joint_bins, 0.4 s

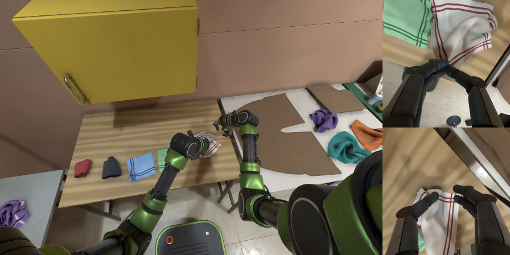R joints 14 10 94 42 -74 112, 604 -264 872, 21 4 -98, -63 -76 -17, 27, tips 0 -23 145, 12 21 146, -12 21 147. L joints -39 5 110 16 -74 146, 453 -98 927, 17 -1 -99, 32 -95 6, 0, tips 0 3 143, 12 -4 144, -12 -7 146. Torso joints 658. Base. Head -9 54. Camera 105 -12 1654, 57 -9 -82, -15 -99 0

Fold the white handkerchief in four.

115 128 122 99 134 174 61 128 126 128 128 130 128 128 130 128 128 128 126 128 129 128 0 128 128 128 128 128 128 128 128 128 128 128 128 128 128 128
